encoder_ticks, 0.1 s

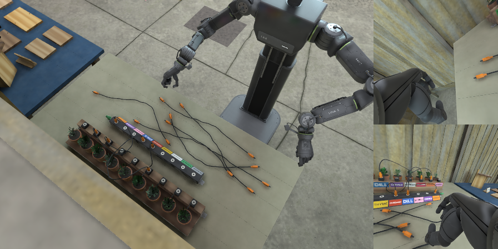R joints 2 41 -3 110 17 -58 71, 546 -358 158, 44 30 -85, 72 -68 14, 15, tips 15 20 91, 14 59 92, 6 36 62, -8 34 55, -18 33 50. L joints 91 65 -121 108 24 -65 101, 538 382 155, 15 18 -97, -85 -48 -22, 19, tips 14 -18 91, 14 -61 92, 5 -36 62, -8 -34 55, -18 -33 50. Torso joints 823. Base. Camera 1225 232 1314, -41 -29 -87, -58 82 0
2076,2516,2017,3298,2241,1387,2861,15,15,20,91,14,59,92,6,36,62,-8,34,55,-18,33,50,3083,2783,673,3281,2319,1304,3202,19,14,-18,91,14,-61,92,5,-36,62,-8,-34,55,-18,-33,50,823,0,0,2048

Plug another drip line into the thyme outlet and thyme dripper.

2124,2464,1961,3218,2184,1420,2852,15,15,20,90,14,59,92,6,37,62,-8,35,55,-18,33,50,3044,2628,663,3137,2357,1306,3158,19,14,-17,90,14,-62,92,5,-36,62,-8,-34,55,-17,-33,49,823,0,0,2048
